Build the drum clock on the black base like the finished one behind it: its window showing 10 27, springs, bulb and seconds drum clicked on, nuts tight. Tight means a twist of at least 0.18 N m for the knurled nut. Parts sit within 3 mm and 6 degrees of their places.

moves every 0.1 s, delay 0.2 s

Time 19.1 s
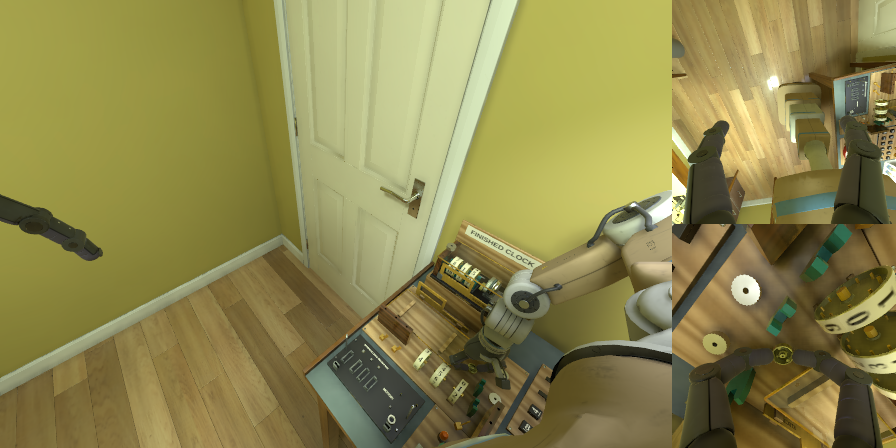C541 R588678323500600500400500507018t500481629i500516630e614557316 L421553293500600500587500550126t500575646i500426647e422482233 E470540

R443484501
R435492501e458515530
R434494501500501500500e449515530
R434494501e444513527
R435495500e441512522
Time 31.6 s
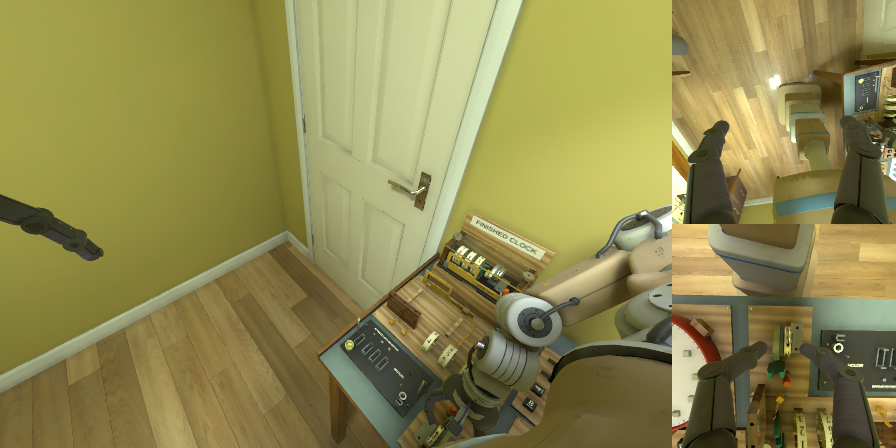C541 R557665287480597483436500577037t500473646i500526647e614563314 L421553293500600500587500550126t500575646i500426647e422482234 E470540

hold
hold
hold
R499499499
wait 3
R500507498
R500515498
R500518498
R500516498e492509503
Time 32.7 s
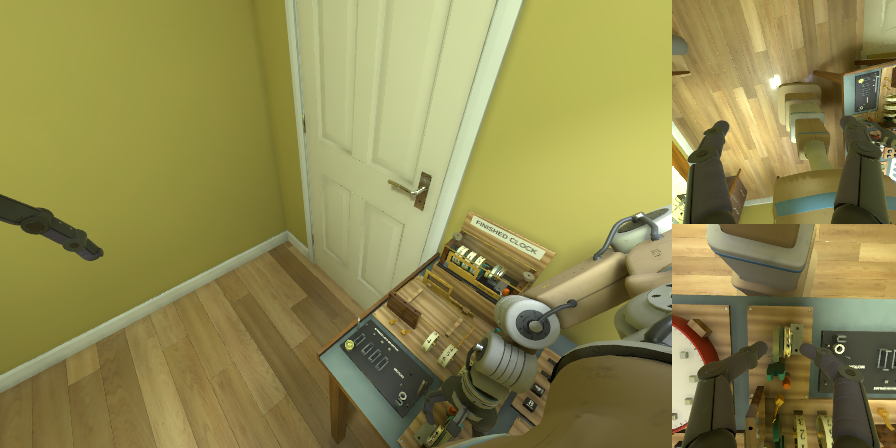C541 R557668287480597484436500577037t500473646i500526647e613566314 L421553293500600500587500550126t500575646i500426647e422482234 E470540

R500509498
hold
hold
Rt500504500i500495500
hold
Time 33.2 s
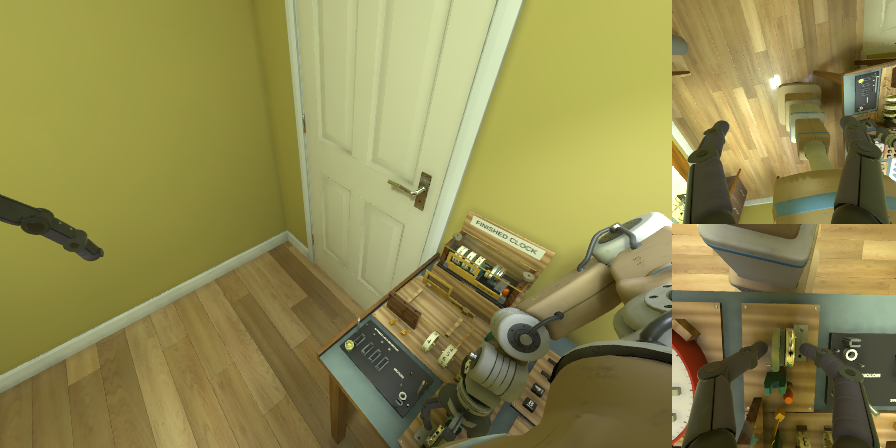C541 R557673287480597484436500577037t500473646i500526647e611568315 L421553293500600500587500550126t500575646i500426647e422482233 E470540

Rt500504500i500495500
Rt500504500i500495500
Rt500504500i500499500
Rt500504501
Rt500499500i500498499
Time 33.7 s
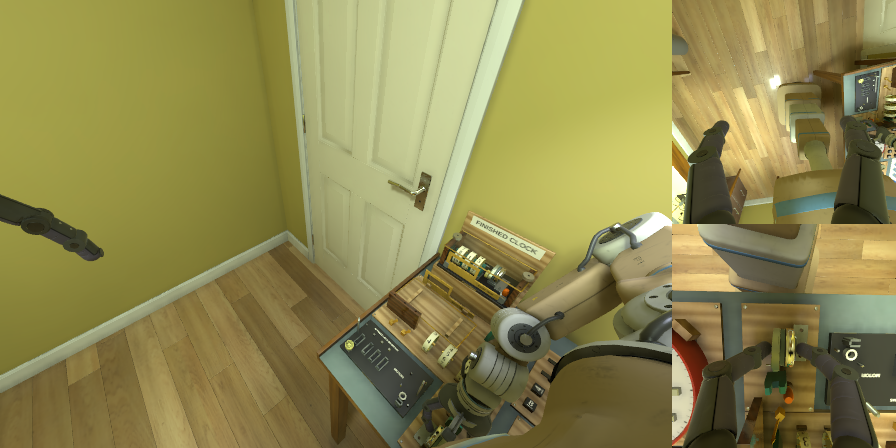C541 R557673287480597484436500577026t500479646i500521647e611568315 L421553293500600500587500550126t500575646i500426647e422482233 E470540

Rt500507497i500485495
Rt500515494i500473489
Rt500521491i500469485
Ri500471486
Rt500521491i500470486
hold
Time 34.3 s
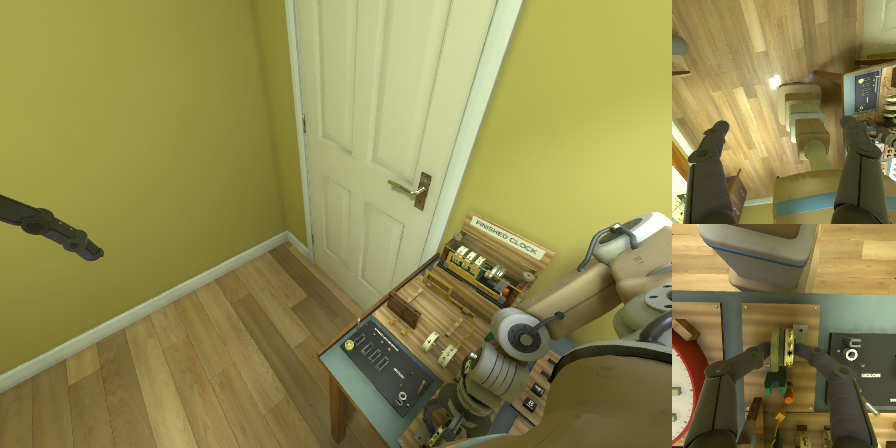C541 R557674287480597484436500577021t500481645i500518646e611568315 L421553293500600500587500550126t500575646i500426647e422482233 E470540

hold
R499486499
R499471499
R500456499500499500500
R499446500501497500500
R498452502503490500500
R497464505505481500500
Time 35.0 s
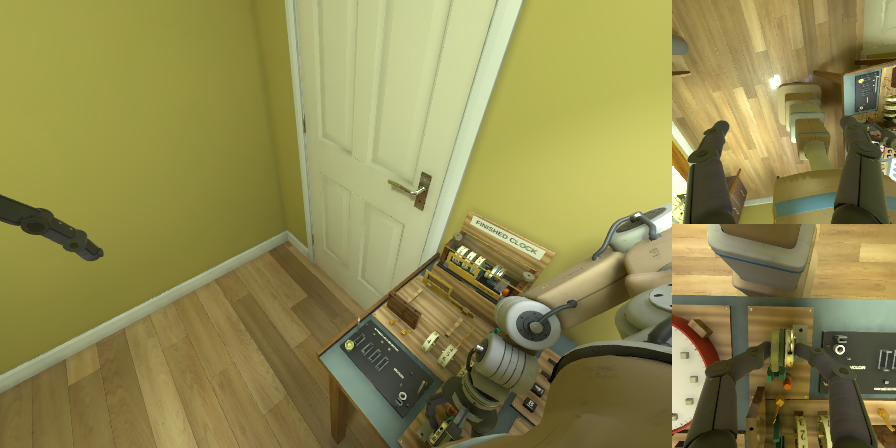C541 R557660287480597484435500576021t500480645i500518646e616559314 L421553293500600500587500550126t500575646i500426647e422482233 E470540

R495480510508470500500
R493491514510462500500
R491497516511457499500
R491498516511454499500e470507522
R491498516510454498500
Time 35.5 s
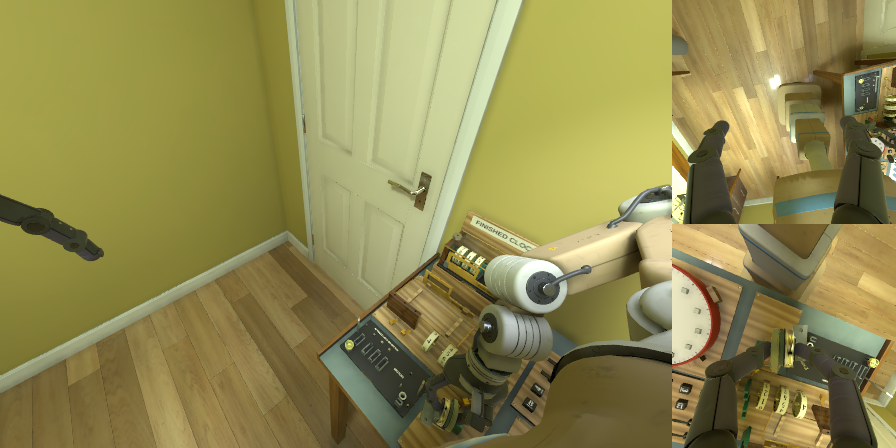C541 R555647293486598488407491536021t500480645i500518646e610558320 L421553293500600500587500550126t500575646i500426647e422482234 E470540

R492498515509455497500
R492498515508455496500e466496521
R492498516507455495500e461486523
R492497517506454494500e461484521
R492497515504455493500e464486517
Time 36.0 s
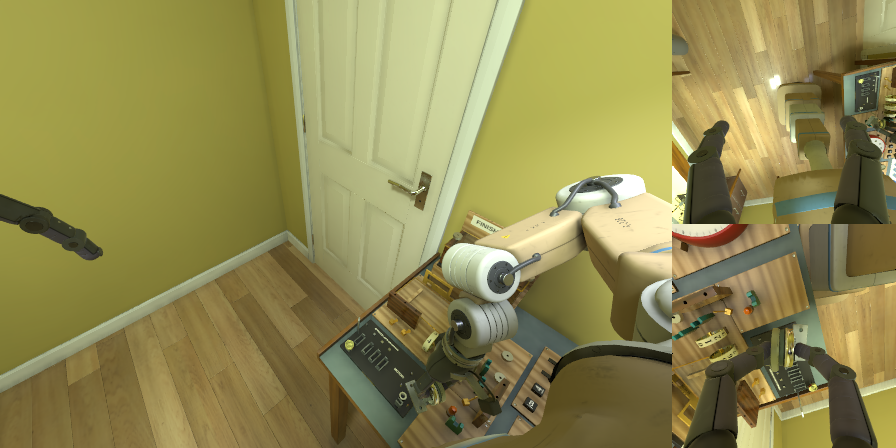C541 R550647303498600499417498444021t500481645i500518646e592557331 L421553293500600500587500550126t500575646i500426647e422482233 E470540

R492497515503454492500e464490512
R492498515503455492500e466488511
R492498515502454492500e466486508
R492497516501454491500
R492497516500455489500
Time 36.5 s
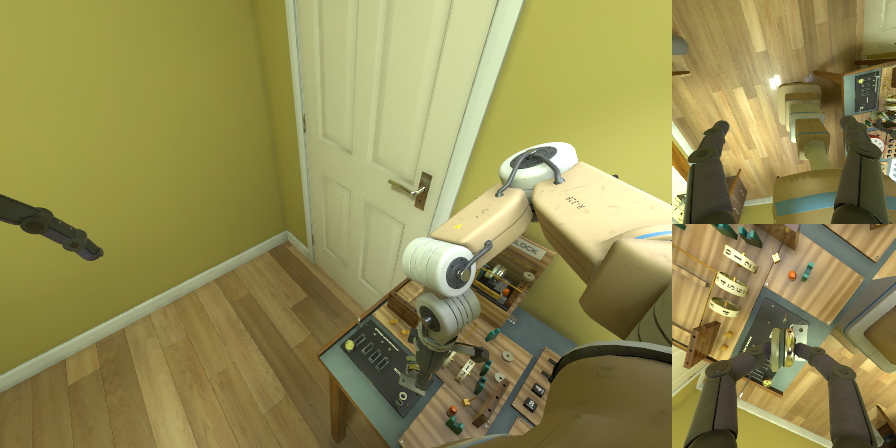C541 R547646313509599508489509401021t500481645i500518646e574550337 L421553293500600500587500550126t500575646i500426647e422482233 E470540

R492499515499456489500e469490502
R493506512498463490500e473495501
R494516510498470492500e480508498
R497532505499481495500e490526496
R499543502500490497500
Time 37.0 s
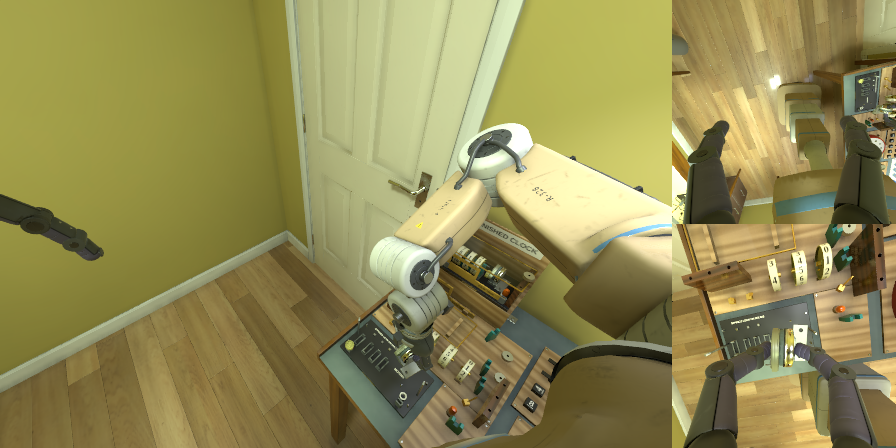C541 R544648321518597515555503416021t500481645i500518646e560549338 L421553293500600500587500550126t500575646i500426647e423482233 E470540

R500541500
R500531499e507530492
R500516498
R501503498
hold
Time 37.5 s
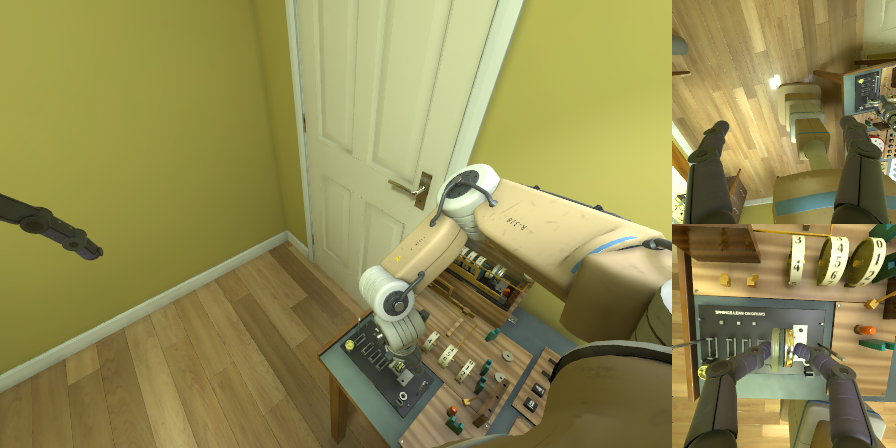C541 R543668322520596517565499424021t500481645i500518646e560565335 L421553293500600500587500550126t500575646i500426647e422482233 E470540

hold
hold
R500499499
R500500499
R500501499
R500502499
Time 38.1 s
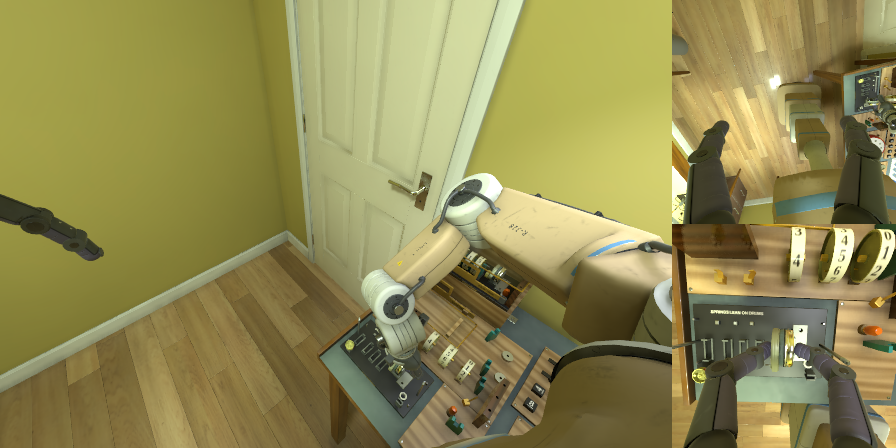C541 R543669322520597517565500424021t500481645i500518646e560565335 L421553293500600500587500550126t500575646i500426647e422482233 E470540

R500503498
R500504498
R500504499
R500503499e504506498
R500501498
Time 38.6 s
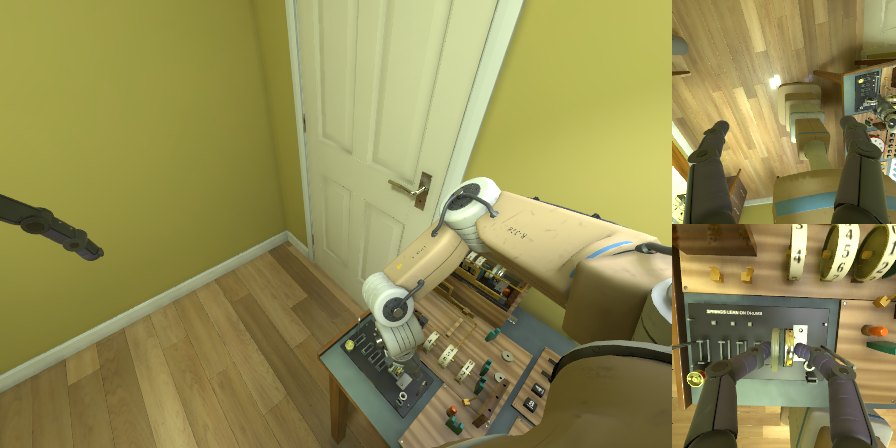C541 R543672322520597517565500424021t500481645i500518646e560567334 L421553293500600500587500550126t500575646i500426647e422482233 E470540

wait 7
Rt500516494i500477490
Rt500505498i500492497
Rt500499500i500501500
R499499499t500497500i500503500
Rt500496500i500504500
hold
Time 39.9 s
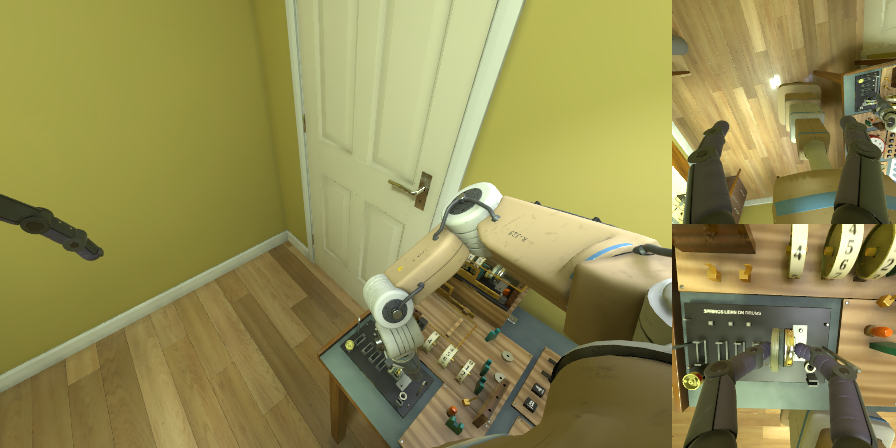C541 R543672322520597517565500424025t500479646i500520646e561568333 L421553293500600500587500550126t500575646i500426647e422482233 E470540

R500498499t500499500
Ri500502500
Rt500499500
hold
Ri500501500
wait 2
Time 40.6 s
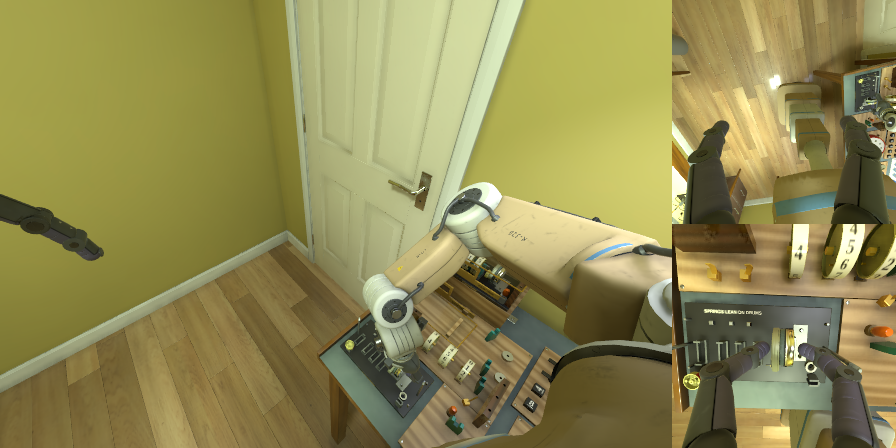C541 R543672322520597517565500424033t500475646i500525646e561568334 L421553293500600500587500550126t500575646i500426647e423482233 E470540

R500486499
R499474499500498500500
R497472500500492501500
R493476501500485502500i500499500
R488486504501474502500t500504499i500494498
R483496506503465503500t500500501i500499500
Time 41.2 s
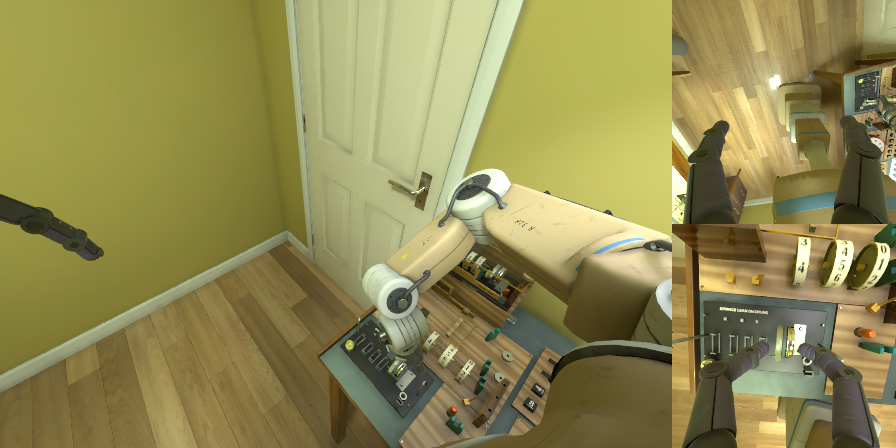C541 R542662323516597519574501432033t500475646i500525646e563562336 L421553293500600500587500550126t500575646i500426647e423482233 E470540

R481502507505459503500t500500501i500501501e511504498
R481502507508457502500i500503501e516506498
R480502507510456500500e510501500
R479502508513458499500e504499500
R477503508519465498500e490505499
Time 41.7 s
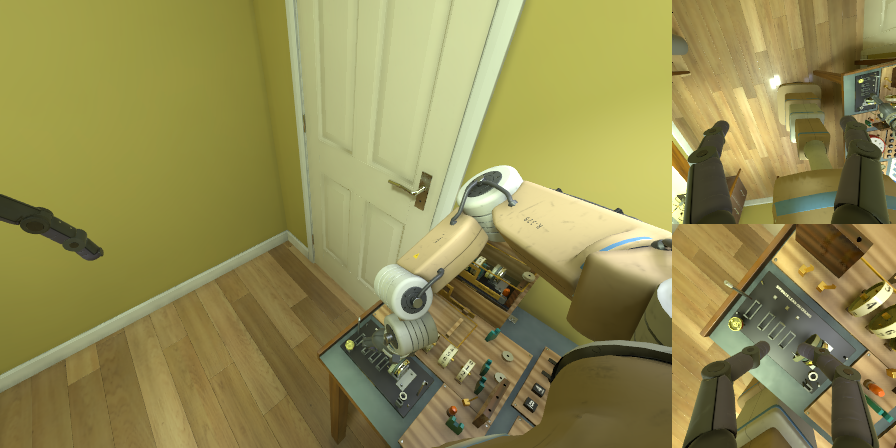C541 R530663328491593535599506508032t500475646i500524647e567562336 L421553293500600500587500550126t500575646i500426647e422482233 E470540

R477504508524476498500e476518494
R475504506530494501500e482549481
R476504505533509506500
R481504504533516509500
R483505503531515510500
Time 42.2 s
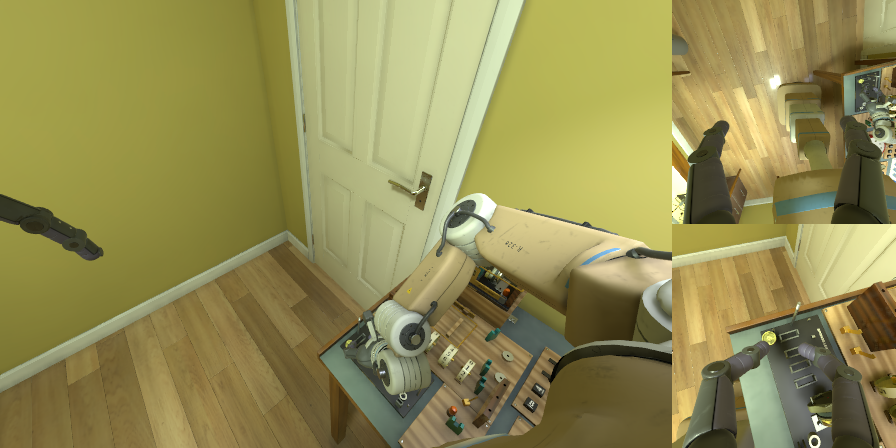C541 R519665333483571569596495529033t500475646i500525647e561580327 L421553293500600500587500550126t500575646i500426647e423482233 E470540

R487510501523510509500
R491515499513505506500
R496511499506502503500
R499503499
R500500499
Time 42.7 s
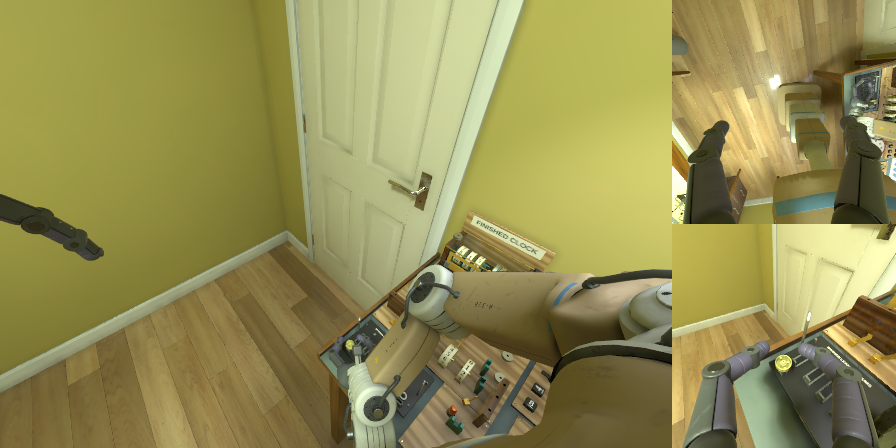C541 R513670336489541591599500512033t500475646i500525647e547595313 L421553293500600500587500550126t500575646i500426647e423482234 E470540

hold
hold
R501504499
R501512500
R501516500
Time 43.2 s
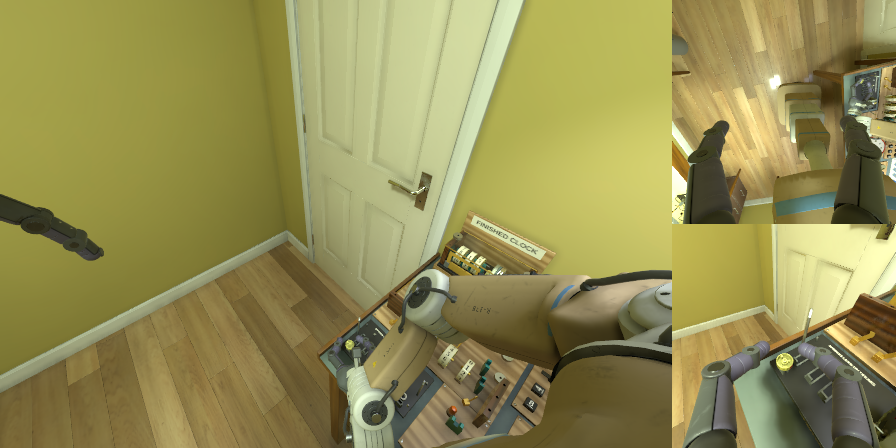C541 R513671335489541591599500512033t500475646i500525647e546595312 L421553293500600500587500550126t500575646i500426647e423482233 E470540

R501516499
R501510499500501501500
hold
R500499499
R500499499t500505500i500497500
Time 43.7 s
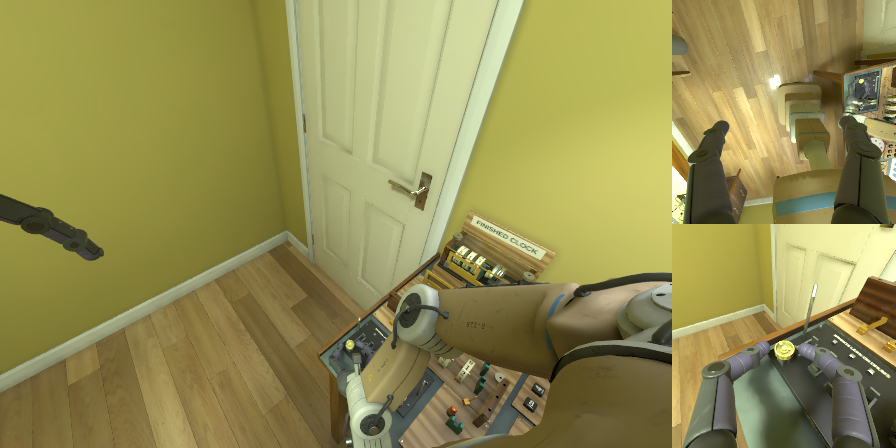C541 R513678336489540591599501511033t500475646i500525647e542598307 L421553293500600500587500550126t500575646i500426647e423482233 E470540

Rt500506500i500495500
Rt500506500
Rt500506500i500495500
Rt500506500i500501500
Rt500506500i500501500
Rt500504498i500492498
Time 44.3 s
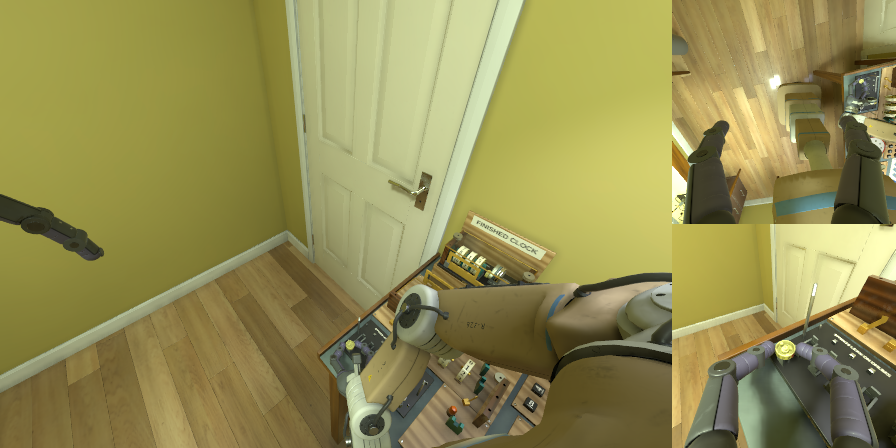C541 R513678336489541591599501511021t500483647i500521647e542598307 L421553293500600500587500550126t500575646i500426647e423482233 E470540

Rt500508496i500483494
Rt500512494i500476491
hold
Rt500513495i500477491
Rt500513494
